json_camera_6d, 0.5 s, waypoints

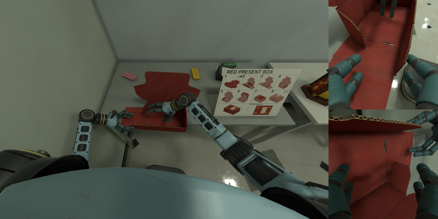R -40 27 670, -68 33 65, -73 -44 -53, 112, tips 19 -65 131, 19 65 131, -19 65 131, -19 -65 131. L -209 77 671, 79 16 59, 22 83 -52, 74, tips 19 45 131, 19 -45 131, -19 -46 131, -19 45 131. Base. Head 8 58. Camera 1432, 0 -53 -85
{"right": {"position": [-0.040, 0.027, 0.670], "rotation": [-0.111, 0.835, -0.538, -0.726, -0.438, -0.531], "gripper": 0.112, "thumb": [0.019, -0.065, 0.131], "index": [0.019, 0.065, 0.131], "middle": [-0.019, 0.065, 0.131], "ring": [-0.019, -0.065, 0.131]}, "left": {"position": [-0.209, 0.077, 0.671], "rotation": [0.572, -0.541, -0.617, 0.221, 0.826, -0.519], "gripper": 0.074, "thumb": [0.019, 0.045, 0.131], "index": [0.019, -0.045, 0.131], "middle": [-0.019, -0.046, 0.131], "ring": [-0.019, 0.045, 0.131]}, "base": [0.000, 0.000, 0.000], "head": [0.141, 1.010]}

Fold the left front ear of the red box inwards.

{"right": {"position": [-0.041, 0.037, 0.687], "rotation": [-0.074, 0.847, -0.526, -0.715, -0.413, -0.564], "gripper": 0.111, "thumb": [0.019, -0.064, 0.131], "index": [0.019, 0.065, 0.131], "middle": [-0.019, 0.064, 0.131], "ring": [-0.019, -0.065, 0.131]}, "left": {"position": [-0.185, 0.036, 0.696], "rotation": [0.583, -0.440, -0.683, 0.011, 0.845, -0.535], "gripper": 0.074, "thumb": [0.019, 0.046, 0.132], "index": [0.019, -0.045, 0.131], "middle": [-0.019, -0.046, 0.131], "ring": [-0.019, 0.045, 0.131]}, "base": [0.000, 0.000, 0.000], "head": [0.141, 1.010]}
